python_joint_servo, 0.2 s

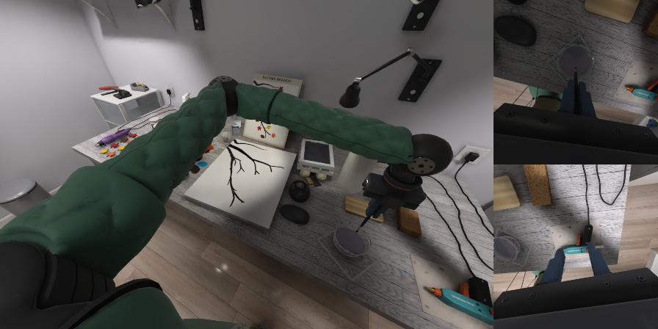R joints 112 88 -108 124 93 -93 36, 563 -524 1000, 0 0 -100, 0 -100 0, 40. L joints 93 8 -93 113 92 -86 101, 533 -212 960, 0 0 -100, -6 -100 0, 7. Torso joints 625. Base. Head 21 41. Camera 140 23 1392, 70 27 -66, 35 -93 -1
right.servo_j([1.961, 1.527, -1.884, 2.156, 1.619, -1.621, 0.630])
right.gripper.move(0.040)
left.servo_j([1.628, 0.147, -1.623, 1.967, 1.600, -1.508, 1.759])
left.gripper.move(0.007)
torso.move(0.625)
base.move(0.000, 0.000, 0.000)
head.move(0.363, 0.710)

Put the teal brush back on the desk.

left.gripper.move(0.000)
